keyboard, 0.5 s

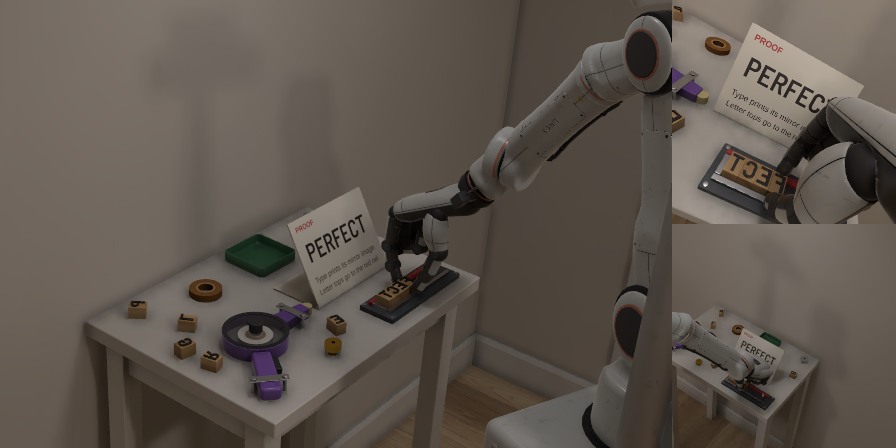R 181 955 1651, -10 99 -11, -76 -1 65, 11, tips 21 44 176, 22 89 177, 10 64 89, -15 61 80, -31 59 72. Camera 993, 3 46 89, 100 -6 0

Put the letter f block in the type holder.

> r1 z5 thumb -2 -11 2 index -1 11 2
